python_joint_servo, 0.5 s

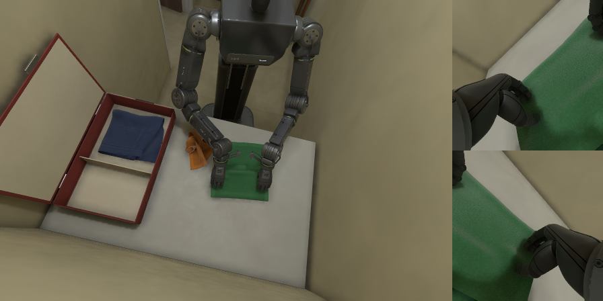R joints 26 16 -42 84 3 -68 47, 560 -103 22, 0 0 -100, 100 -8 0, 35, tips 13 15 105, 17 63 106, 3 63 105, -10 63 102, -23 66 92. L joints 26 12 -37 80 5 -63 32, 574 87 22, 0 0 -100, -100 7 0, 35, tips 13 -15 105, 18 -63 106, 3 -64 105, -10 -64 102, -23 -65 92. Torso joints 784. Base. Camera 815 -186 1097, -35 10 -93, 1 99 10
right.servo_j([0.460, 0.283, -0.742, 1.472, 0.049, -1.179, 0.819])
right.gripper.move(0.035)
right.move_thumb(0.013, 0.015, 0.105)
right.move_index(0.017, 0.063, 0.106)
right.move_middle(0.003, 0.063, 0.105)
right.move_ring(-0.010, 0.063, 0.102)
right.move_little(-0.023, 0.066, 0.092)
left.servo_j([0.450, 0.204, -0.638, 1.402, 0.085, -1.095, 0.566])
left.gripper.move(0.035)
left.move_thumb(0.013, -0.015, 0.105)
left.move_index(0.018, -0.063, 0.106)
left.move_middle(0.003, -0.064, 0.105)
left.move_ring(-0.010, -0.064, 0.102)
left.move_little(-0.023, -0.065, 0.092)
torso.move(0.784)
base.move(0.000, 0.000, 0.000)

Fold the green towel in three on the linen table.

right.servo_j([0.461, 0.278, -0.742, 1.454, 0.046, -1.166, 0.819])
right.move_thumb(0.013, 0.016, 0.105)
left.servo_j([0.449, 0.201, -0.639, 1.387, 0.082, -1.081, 0.567])
left.move_thumb(0.013, -0.015, 0.104)
left.move_index(0.018, -0.063, 0.105)
left.move_middle(0.003, -0.063, 0.106)
